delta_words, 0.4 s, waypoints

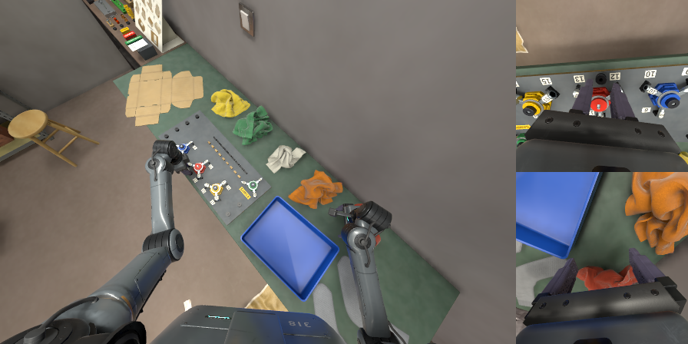R 339 726 62, 0 100 0, 7 0 100, 94. L -360 801 326, 0 100 0, -44 0 90, 34. Base. Camera 869, 0 93 36, 100 0 0

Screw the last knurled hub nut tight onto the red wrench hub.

R right 0 L right 1 down 41 near 1 tipaway 0 B500500500
